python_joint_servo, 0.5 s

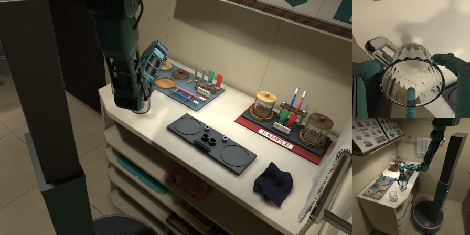R joints -44 9 94 41 -100 99, 284 296 81, 0 0 -100, 68 -73 0, 84, tips 0 -48 152, 44 25 152, -45 26 152. Torso joints 833. Base. Camera -155 -635 821, 44 64 -63, 86 -51 8
arm.servo_j([-0.766, 0.155, 1.648, 0.711, -1.737, 1.734])
arm.gripper.move(0.084)
arm.move_thumb(0.000, -0.048, 0.152)
arm.move_index(0.044, 0.025, 0.152)
arm.move_middle(-0.045, 0.026, 0.152)
torso.move(0.833)
base.move(0.000, 0.000, 0.000)

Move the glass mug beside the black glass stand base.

arm.servo_j([-0.539, 0.043, 1.886, 0.648, -1.612, 2.080])
arm.gripper.move(0.069)
arm.move_thumb(0.000, -0.032, 0.150)
arm.move_index(0.020, 0.013, 0.148)
arm.move_middle(-0.023, 0.013, 0.148)
